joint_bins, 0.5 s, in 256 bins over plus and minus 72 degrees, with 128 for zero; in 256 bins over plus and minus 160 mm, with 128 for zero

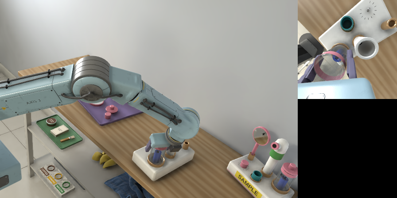R joints 48 59 14 65 -7 73 53, 597 -363 113, 20 36 -91, 87 -50 0, 65. Torso joints 543. Base. Camera -111 -779 818, 67 51 -53, 68 -72 17

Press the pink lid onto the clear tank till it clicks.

120 113 129 140 128 124 142 106 127 128 128 128
